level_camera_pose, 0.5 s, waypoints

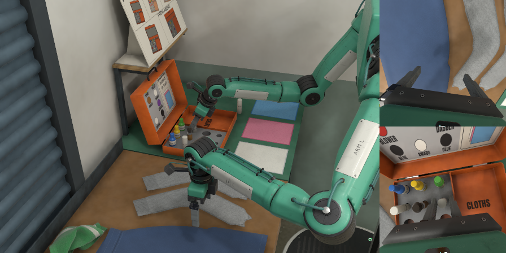R -9 932 1419, -42 90 14, 32 0 95, 30. L 11 885 888, 0 100 0, 32 0 95, 110. Base. Camera 999, -2 55 83, 100 3 0
R498733605458590514532500595030 L503721472500600500532500595110 B500500500

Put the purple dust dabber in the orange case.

R498730605458590514532500595030
